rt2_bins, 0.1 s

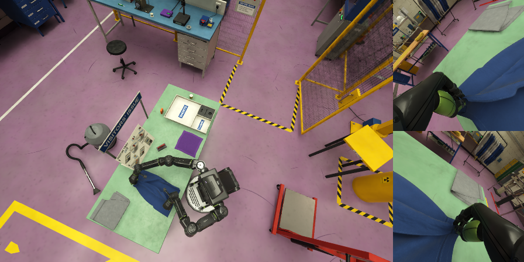R 679 -367 75, 0 0 -100, 86 50 0, 0, tips 15 51 122, 23 61 126, 4 63 123, -13 59 121, -27 60 110. L 461 -39 124, -6 -2 -100, -90 -44 6, 0, tips 18 -35 124, 21 -49 125, 5 -45 125, -13 -47 122, -28 -49 109. Base. Camera 329 43 1893, -22 -35 -91, -91 40 7

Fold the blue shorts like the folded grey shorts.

0 130 130 125 128 128 128 255 128 128 128 128 128 128 128 128 128 128 128 128 128 128 128 132 132 121 128 130 129 255 128 128 128 128 128 128 128 128 128 128 128 128 128 128 128 128 128 128
